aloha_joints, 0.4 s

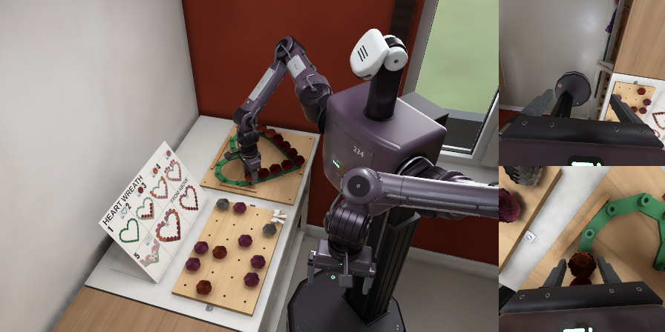R joints 70 111 -114 119 -48 -13 -86, 195 -470 35, 0 0 -100, -4 -100 0, 60. L joints 165 49 -141 125 -79 42 -165, 371 255 385, 0 0 -100, 72 -70 0, 110. Torso joints 801. Base. Camera 768 614 1213, -34 -65 -67, -87 50 -4
[2.884, 0.864, -2.458, 2.186, -1.371, 0.731, -2.882, 1.00, 1.221, 1.939, -1.990, 2.076, -0.843, -0.224, -1.504, 0.54, 0.801, 0.000, 0.000, 0.000]

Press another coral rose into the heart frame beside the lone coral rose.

[2.881, 0.859, -2.457, 2.180, -1.371, 0.733, -2.884, 1.00, 1.254, 1.950, -1.818, 2.190, -1.054, -0.207, -1.332, 0.54, 0.800, 0.000, 0.000, 0.000]
